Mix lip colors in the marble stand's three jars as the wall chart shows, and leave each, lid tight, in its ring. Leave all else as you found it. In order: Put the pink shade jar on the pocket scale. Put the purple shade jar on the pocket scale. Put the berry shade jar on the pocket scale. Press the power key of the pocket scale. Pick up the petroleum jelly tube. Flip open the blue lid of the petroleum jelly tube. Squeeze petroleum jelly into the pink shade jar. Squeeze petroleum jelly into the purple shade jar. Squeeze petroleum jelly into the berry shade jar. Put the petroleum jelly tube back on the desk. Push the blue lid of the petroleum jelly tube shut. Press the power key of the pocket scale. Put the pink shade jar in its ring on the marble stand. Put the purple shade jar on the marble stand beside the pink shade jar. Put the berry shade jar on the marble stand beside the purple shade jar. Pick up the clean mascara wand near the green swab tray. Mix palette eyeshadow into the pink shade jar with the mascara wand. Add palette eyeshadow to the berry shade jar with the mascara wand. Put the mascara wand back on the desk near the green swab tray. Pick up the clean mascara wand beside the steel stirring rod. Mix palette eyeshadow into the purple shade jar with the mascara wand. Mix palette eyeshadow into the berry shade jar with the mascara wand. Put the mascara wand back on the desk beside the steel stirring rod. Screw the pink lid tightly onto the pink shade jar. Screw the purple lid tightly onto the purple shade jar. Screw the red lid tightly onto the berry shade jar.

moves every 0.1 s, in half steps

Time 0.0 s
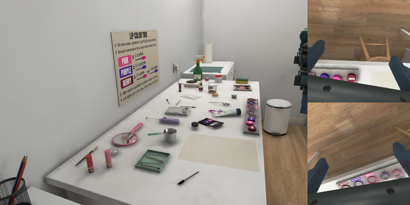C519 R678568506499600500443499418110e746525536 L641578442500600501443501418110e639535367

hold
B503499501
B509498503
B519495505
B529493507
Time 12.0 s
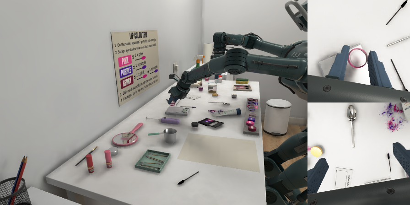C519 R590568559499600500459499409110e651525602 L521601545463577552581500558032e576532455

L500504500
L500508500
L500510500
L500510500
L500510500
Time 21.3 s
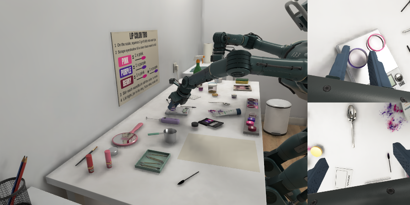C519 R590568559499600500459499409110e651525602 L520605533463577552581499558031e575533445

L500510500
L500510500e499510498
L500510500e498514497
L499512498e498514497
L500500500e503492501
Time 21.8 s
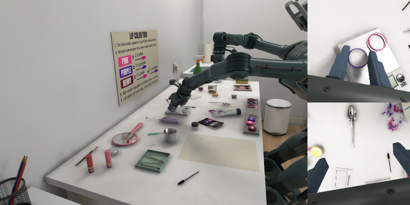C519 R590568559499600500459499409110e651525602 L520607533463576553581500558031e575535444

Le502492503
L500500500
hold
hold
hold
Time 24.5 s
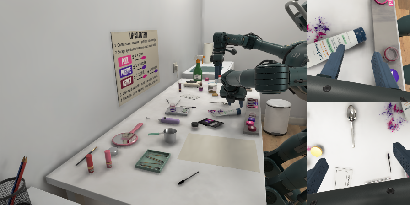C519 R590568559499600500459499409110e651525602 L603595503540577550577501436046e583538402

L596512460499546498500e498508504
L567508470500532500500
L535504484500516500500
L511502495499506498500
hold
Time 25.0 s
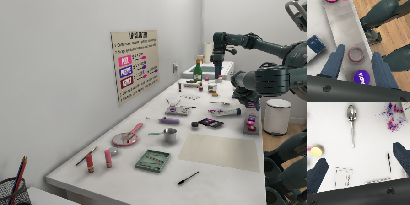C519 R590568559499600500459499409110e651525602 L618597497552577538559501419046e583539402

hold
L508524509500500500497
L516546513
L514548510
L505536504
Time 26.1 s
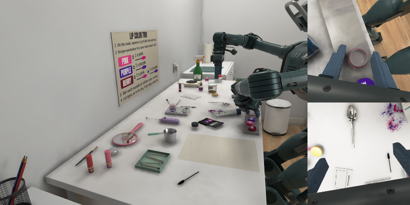C519 R590568559499600500459499409110e651525602 L620607499552576538558500419039e581543406

L500500500500500500461
hold
hold
hold
L500480500
L493458504500496500500
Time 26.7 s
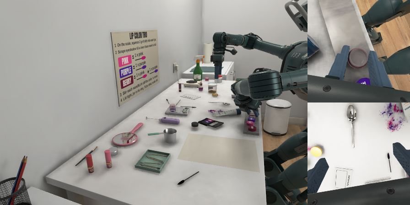C519 R590568559499600500459499409110e651525602 L620606499552576538558500419032e581543406

L463446520500480500500e506470491
L429444538500464500500e505468497
L403452550500452500500e502472503
L393464556502446499500e498476508
L387474558502442499500
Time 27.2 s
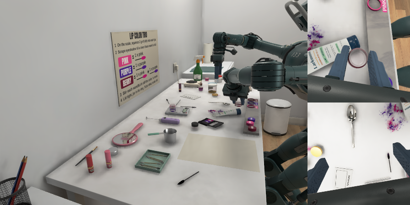C519 R590568559499600500459499409110e651525602 L601593509537576553582500443032e582535406

L383480559500440500500
L382488557501440502500
L382494557501440502500e489466548
L381500555500440500500
L380502554498440501500
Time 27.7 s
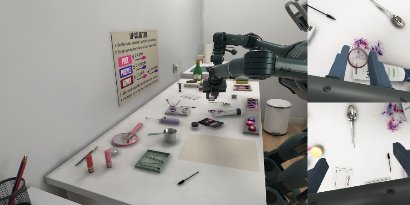C519 R590568559499600500459500409110e651525602 L570590524504576564600499495032e579528417

L381510553499440503500
L383516551501442502500
L385524550501442502500
L390532547499444503500e497496600
L413544536499456503500e497516586
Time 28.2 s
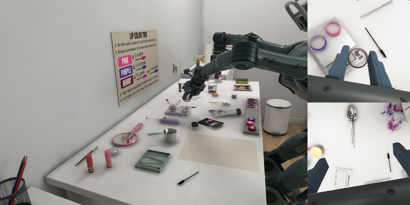C519 R590568559499600500459500409110e651525602 L539595538470577557588499547032e576524440

L443554523500470500500e493542555
L472550509500486500500
L491536501
L500518500
hold
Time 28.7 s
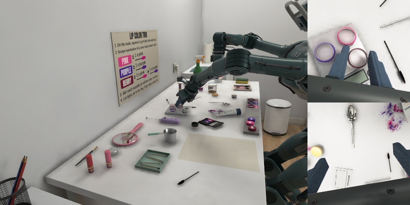C519 R590568559499600500459499409110e651525602 L531605541463576553581500558032e575532448

hold
hold
L500502500
L500504500
L500506500
L500508500
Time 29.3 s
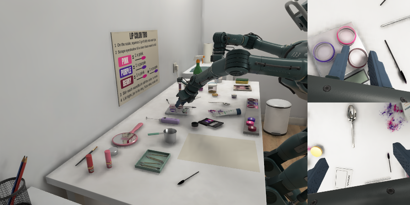C519 R590568559499600500459499409110e651525602 L531606541463576553581500558032e575532448

L500510500500498500500
L500510500
L500500500
hold
hold
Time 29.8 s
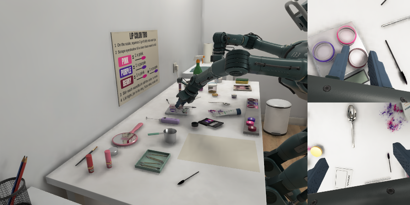C519 R590568559499600500459499409110e651525602 L531606541462577552581500559032e575532448

hold
hold
hold
L502500499500500500511
hold
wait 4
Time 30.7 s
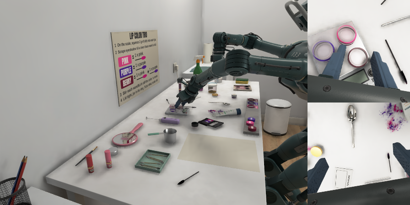C519 R590568559499600500459499409110e651525602 L531606541462577552581500559043e575532448

L499472498
L503448491
L513456462498502501500
L525482433
L530494415e504490408
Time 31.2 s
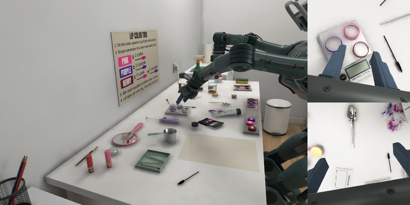C519 R590568559499600500459499409110e651525602 L534598534462577552581501558043e576526439

L531496420e507500409
L519498449e506504443
hold
L500502500
hold
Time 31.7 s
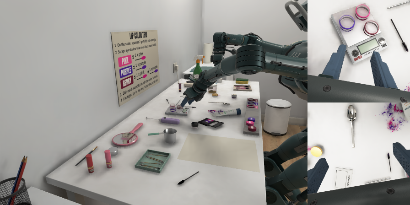C519 R590568559499600500459499409110e651525602 L538598522462577552581501558043e577526427

L498504501499500498460
L489520509499500498460
L483538518502500499460
L485540517502500499467
L492530510
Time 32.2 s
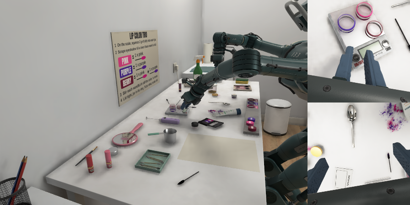C519 R590568559499600500459499409110e651525602 L535604525463577552581499558015e575531431

L498522504
L500518500
L500510500
hold
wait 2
L500502500
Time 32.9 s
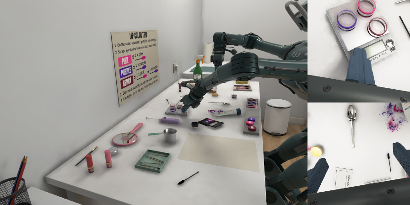C519 R590568559499600500459499409110e651525602 L535608526463577552581499558000e575533432

L500506500
L500510500
L500512500
L502514499
L500500500
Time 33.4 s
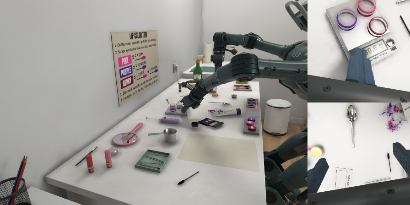C519 R590568559499600500459499409110e651525602 L535609526463576553581500558000e575534432

hold
hold
L500502500
hold
hold
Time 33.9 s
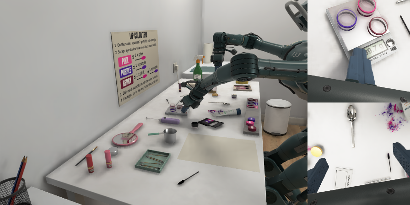C519 R590568559499600500459499409110e651525602 L535609526463577552581499558000e575534432

R507510481498498504500 L504474499499498498540
R516524458493494507500 L513448498497496495540
R524536438488492511500 L546438493489482481540
R529544425486490514500 L582450486480470463540e512444514
R532546418487488516500 L604464483475464454540e512446526
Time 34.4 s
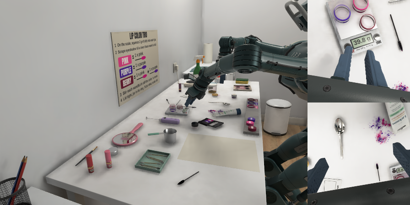C519 R595576547491599492465490407110e652529604 L544598524469585542573493568027e577525432

R534546417486488514500 L612476481473462453500e511458531
R531548417486488514500 L613488482472460451500
R531548417484488516500 L613496482472460451500
R532546418484488516500 L613506485474460450500
R534546417484488516500 L614514484474460450500
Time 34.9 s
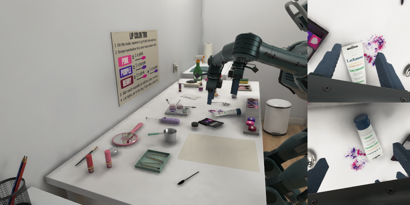C519 R603588525479595478478473406110e649537603 L574595519500599513539488591058e578518440

R533546416486488514500 L615526486474460450500
R532544421486490514500 L609532487473462453500e494522531
R524534436489492512500 L589532489479470461500
R519524456491494508500 L560524493485478474500
R509512477 L531514496493490486500
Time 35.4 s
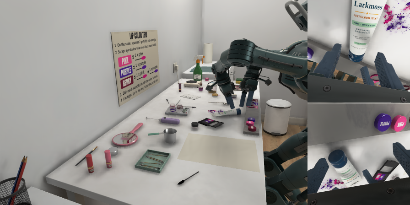C519 R611598506471589466490461408110e643546598 L599601516535594498507499600058e577524446

R503504493498498501500
L500500500500500500500
hold
hold
R498500501500500500460 L497524502
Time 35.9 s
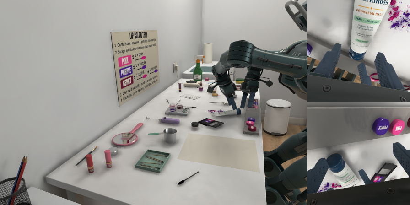C519 R611599505470589465491461409110e643546598 L600602516537593498506500600058e577524446

R498502501500502500460 L495548503502500499500
R499504503500502500460 L496552501
R499504503500500500460 L497540499
R498502501500500500460 L500522500
R500500500499500498460
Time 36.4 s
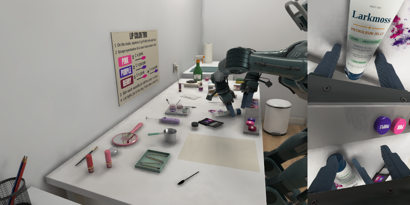C519 R611600506470589465490460409068e643547598 L600613516538593498506500600058e576530448

R502500499500500500460
R500500500500500500460 L500500500
R500500500500500500460
R500498500500500500460 L500500500500500500460
R500500500500500500464 L500500500500500500460
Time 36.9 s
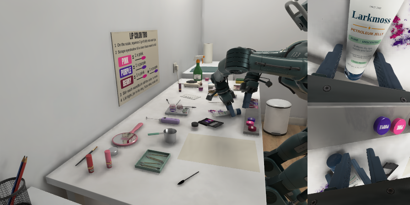C519 R611599506470589465490460409023e643547598 L600613516538593498506500600049e576530448

L500500500500500500460
L500500500500500500460
L500500500500500500490
L500500500500500500490
L500500500500500500490
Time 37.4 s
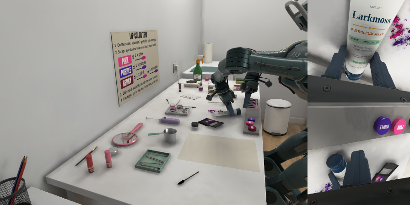C519 R611600506470589465490460409000e643547598 L600613516538593498506500600039e576530448

hold
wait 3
R491508504
R482520505
R484532506e500508500
R493536504e499512496
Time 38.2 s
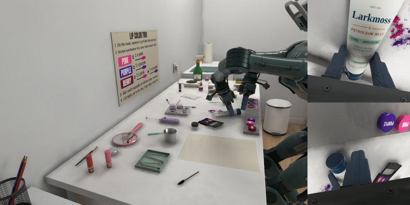C519 R608604507471589465490460409000e643548598 L600613516538593498506500600039e576531448

R497530507e504514502
R499522513e509514506
R501514519
R503508522
R506504523
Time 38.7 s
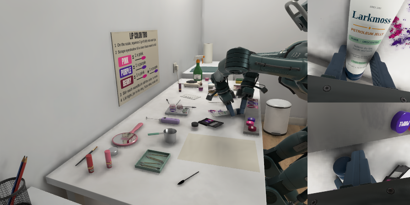C519 R608609510470588464491459409000e646551601 L600613517538593499504499600039e576531448

R511504527 L501498494
R514502529 L498496489
R517498529 L497492488
R520494530 L496488486
R524494532 L493486483
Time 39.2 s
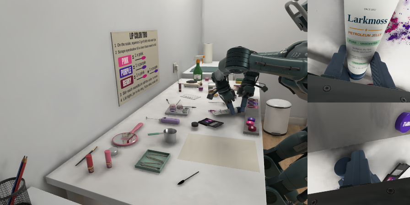C519 R610607513469587462493458410000e651551604 L601611519538592502501498600040e576530448

R527494533 L489484481
R527494533 L488484479
L504488485
hold
hold
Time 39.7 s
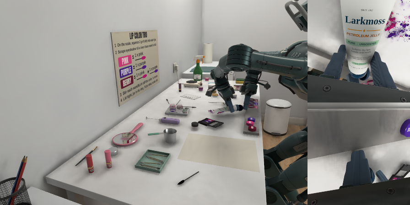C519 R616606517472589463491459409000e655549608 L599607517537593500503498600041e576528447

R491496508504502502500
hold
hold
R503494508 L500486500
R504488517 L500474500
